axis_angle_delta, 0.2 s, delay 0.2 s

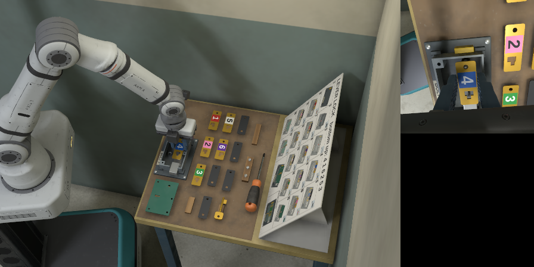R 516 54 46, 0 0 -100, 95 -31 0, 29. Base. Camera 645 -918 1544, -4 56 -83, 100 -6 -8

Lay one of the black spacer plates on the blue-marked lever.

position: 0.0 -0.1 0.3; rotation: 0.83 0.49 0.26 0.2; gripper: 4.2
base: 0.0 0.0 0.0
